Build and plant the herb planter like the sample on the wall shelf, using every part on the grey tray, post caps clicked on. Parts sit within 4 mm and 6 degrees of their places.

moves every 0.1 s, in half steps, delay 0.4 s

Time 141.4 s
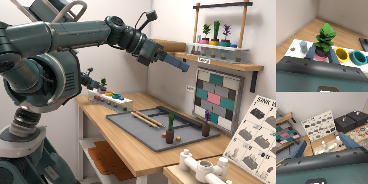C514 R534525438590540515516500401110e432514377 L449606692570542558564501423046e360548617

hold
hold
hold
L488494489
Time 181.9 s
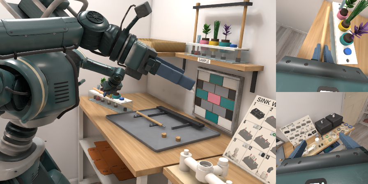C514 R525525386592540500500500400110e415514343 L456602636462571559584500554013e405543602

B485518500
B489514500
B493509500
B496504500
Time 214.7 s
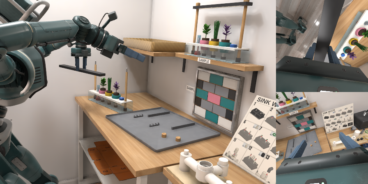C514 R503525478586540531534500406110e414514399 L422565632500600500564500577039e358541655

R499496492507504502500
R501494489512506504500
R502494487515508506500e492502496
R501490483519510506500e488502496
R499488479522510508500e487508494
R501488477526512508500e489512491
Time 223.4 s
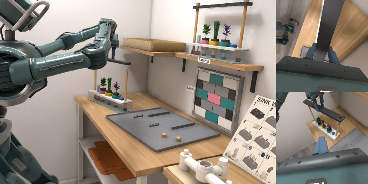C514 R462534606494562578600500508000e463528494 L460554676499600500574500567039e397526645

hold
hold
hold
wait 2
L499506498
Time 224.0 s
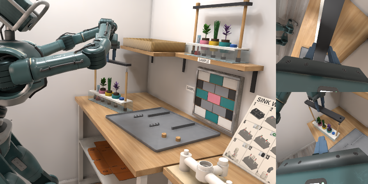C514 R462534606494562578600500508000e463528494 L461555676500600500575500566039e398527644

L499512496
L499514496
L499510498
L500512500
L500512500
L500508500
hold
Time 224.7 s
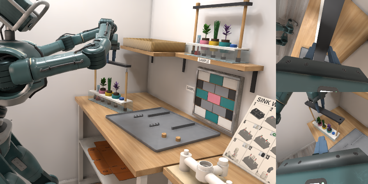C514 R462534607494562578600500508000e463528494 L461558676500600500575500566039e397529645

hold
hold
L500496500
L500488500
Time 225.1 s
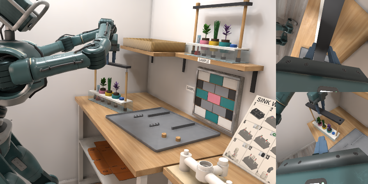C514 R462534606494562578600500508000e463528494 L461560676501600500575500566039e396529646

L500484500
L500486500
L500492500
hold
hold
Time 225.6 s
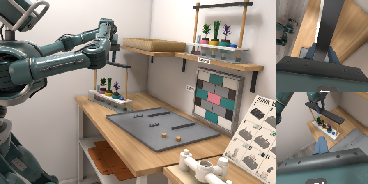C514 R462534606494562578600500508000e463528494 L461558676500600500575500566039e397529645

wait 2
L500498500500498500500
L503498501
L503502501
L500508500
L498512501
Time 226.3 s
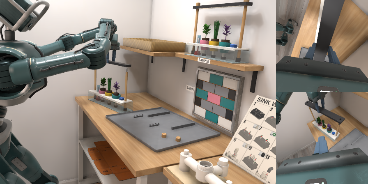C514 R462534606494562578600500508000e463528494 L461557676500600500575500566039e397528645

L500514500
hold
L500502500
hold
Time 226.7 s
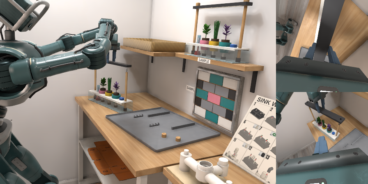C514 R462534606494562578600500508000e463528494 L461558676500600500574500567039e397529645

hold
L500510500
L500518500
L500520500
L500516500
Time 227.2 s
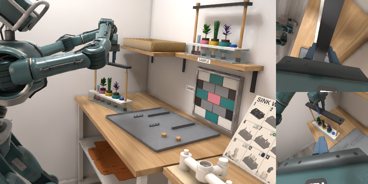C514 R462534606494562578600500508000e463528494 L461560676500600500574500567039e397530646

L500512500
L500508500
hold
hold
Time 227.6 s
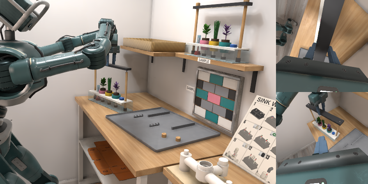C514 R462534607494562578600500508000e463528494 L461563676500600500574500567039e396531646

hold
L500500500500500500513
hold
hold
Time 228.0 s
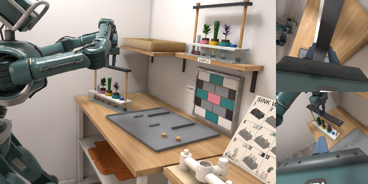C514 R462534606494562578600500508000e463528494 L461565676500600500574500567039e396532647

hold
hold
hold
L499482498
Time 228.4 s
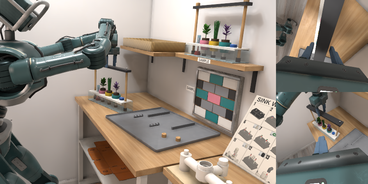C514 R462534606494562578600500508000e463528494 L461565676500600500574500567052e396532647

L496464493500500500487
L481458475e477482508
L463468453500504500500e446492520
L451488436500508500500
L448514427500508500500
L459550436498508501500
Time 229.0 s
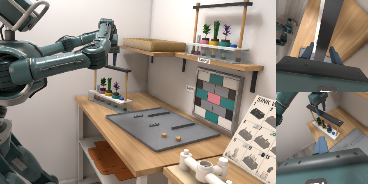C514 R462534607494562578600500508000e463528494 L461561676500600500574500567050e396531646

L474576448498508501500
L487594460498508501500
L494598468498506501500
L497596472498506501500
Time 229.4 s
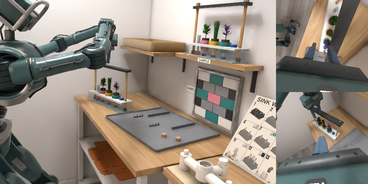C514 R462534606494562578600500508000e463528494 L452558663500600501577499564039e383532651

L497592472
L493582473
L491568473500502500500
L492546475
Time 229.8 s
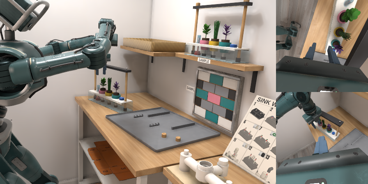C514 R462534606494562578600500508000e463528494 L448579653500600501581500559039e375541654

Re500502500 L492530477e492500501
L494514487
hold
hold
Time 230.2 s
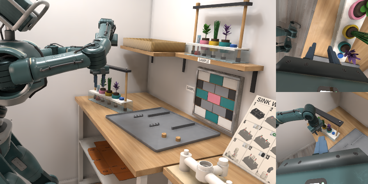C514 R462534606494562578600500508000e463528494 L447596648500600501582500557039e373544655

hold
hold
B500500499
B501499493
